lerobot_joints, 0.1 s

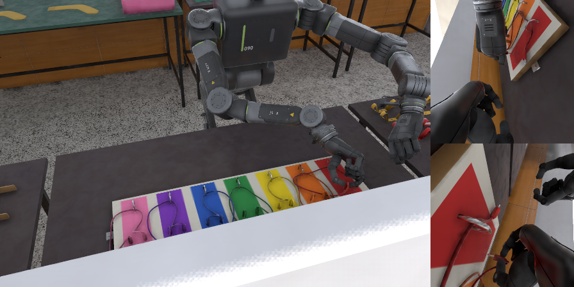R joints 67 0 -55 63 4 -47 -25, 743 32 55, 79 -37 -50, 42 91 0, 0, tips 18 35 107, 19 56 108, 7 44 64, -10 43 57, -21 42 51. L joints 84 41 -71 71 82 -41 -55, 726 226 84, 59 15 -79, -35 93 -8, 13, tips 18 -27 106, 18 -66 108, 6 -44 74, -10 -40 66, -21 -40 59. Torso joints 191. Base. Camera 1248 -473 748, -74 19 -65, 26 97 -1
{"right_j1.pos": 67.0, "right_j2.pos": 0.3, "right_j3.pos": -54.8, "right_j4.pos": 63.1, "right_j5.pos": 3.5, "right_j6.pos": -46.6, "right_j7.pos": -25.5, "right_grip.pos": 0, "right_thumb_x.pos": 18.2, "right_thumb_y.pos": 35.0, "right_thumb_z.pos": 106.7, "right_index_x.pos": 18.9, "right_index_y.pos": 55.7, "right_index_z.pos": 108.2, "right_middle_x.pos": 6.6, "right_middle_y.pos": 44.5, "right_middle_z.pos": 63.9, "right_ring_x.pos": -9.7, "right_ring_y.pos": 42.8, "right_ring_z.pos": 56.8, "right_little_x.pos": -21.4, "right_little_y.pos": 41.5, "right_little_z.pos": 51.5, "left_j1.pos": 83.5, "left_j2.pos": 40.6, "left_j3.pos": -70.8, "left_j4.pos": 71.1, "left_j5.pos": 81.9, "left_j6.pos": -40.9, "left_j7.pos": -55.2, "left_grip.pos": 13, "left_thumb_x.pos": 17.5, "left_thumb_y.pos": -27.5, "left_thumb_z.pos": 105.9, "left_index_x.pos": 17.6, "left_index_y.pos": -66.4, "left_index_z.pos": 107.5, "left_middle_x.pos": 6.4, "left_middle_y.pos": -43.8, "left_middle_z.pos": 74.3, "left_ring_x.pos": -9.6, "left_ring_y.pos": -40.4, "left_ring_z.pos": 65.8, "left_little_x.pos": -21.3, "left_little_y.pos": -39.6, "left_little_z.pos": 59.3, "t1.pos": 191.2, "forward.pos": 0.0, "left.pos": 0.0, "turn_left.pos": 0.0}

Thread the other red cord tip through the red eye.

{"right_j1.pos": 67.0, "right_j2.pos": 0.3, "right_j3.pos": -54.7, "right_j4.pos": 63.1, "right_j5.pos": 3.6, "right_j6.pos": -46.6, "right_j7.pos": -25.5, "right_grip.pos": 0, "right_thumb_x.pos": 18.2, "right_thumb_y.pos": 38.1, "right_thumb_z.pos": 105.6, "right_index_x.pos": 19.5, "right_index_y.pos": 52.6, "right_index_z.pos": 106.2, "right_middle_x.pos": 6.7, "right_middle_y.pos": 44.5, "right_middle_z.pos": 66.2, "right_ring_x.pos": -9.7, "right_ring_y.pos": 42.0, "right_ring_z.pos": 58.5, "right_little_x.pos": -20.8, "right_little_y.pos": 40.5, "right_little_z.pos": 53.0, "left_j1.pos": 82.4, "left_j2.pos": 41.5, "left_j3.pos": -69.4, "left_j4.pos": 70.1, "left_j5.pos": 85.6, "left_j6.pos": -40.2, "left_j7.pos": -68.2, "left_grip.pos": 13, "left_thumb_x.pos": 17.5, "left_thumb_y.pos": -27.2, "left_thumb_z.pos": 106.0, "left_index_x.pos": 17.6, "left_index_y.pos": -66.5, "left_index_z.pos": 107.5, "left_middle_x.pos": 6.4, "left_middle_y.pos": -43.3, "left_middle_z.pos": 73.6, "left_ring_x.pos": -9.6, "left_ring_y.pos": -40.6, "left_ring_z.pos": 65.7, "left_little_x.pos": -21.2, "left_little_y.pos": -39.6, "left_little_z.pos": 59.3, "t1.pos": 191.2, "forward.pos": 0.0, "left.pos": 0.1, "turn_left.pos": 0.0}
